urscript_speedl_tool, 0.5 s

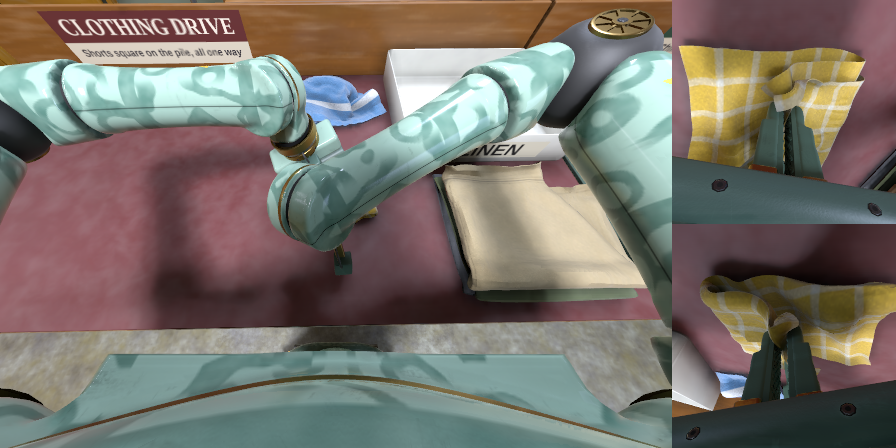R 6 360 236, 12 82 56, -88 35 -32, 8. L -17 364 288, 32 94 12, 88 -34 32, 4. Base. Head 0 62. Camera 404, 0 88 47, 100 0 0

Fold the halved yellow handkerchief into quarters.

speedl(in_tool([0.005, 0.026, 0.008, 0.06, 0.01, -0.03]), a=5) # right
rq_move(243) # right
speedl(in_tool([-0.001, -0.027, 0.008, -0.06, 0.01, 0.01]), a=5) # left
rq_move(255) # left
set_base([0.000, 0.000, 0.000])
set_head([0.00, 0.00])
